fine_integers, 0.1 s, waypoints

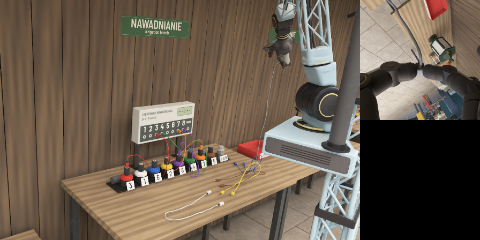R 384 -482 693, 8 -61 -79, 68 -55 49, 7, tips 0 -16 158, 30 94 176, 0 14 160, -30 94 176. Camera -219 1374 868, 53 -80 -28, -82 -57 8
38353,-48221,69325,23101,9422,-2157,688,0,-1632,15771,3034,9423,17643,0,1386,15951,-3034,9414,17604

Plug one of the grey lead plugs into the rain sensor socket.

39182,-46825,72110,23175,9068,-1933,0,0,129,14669,3034,9457,17677,0,-1379,14099,-3034,9422,17597
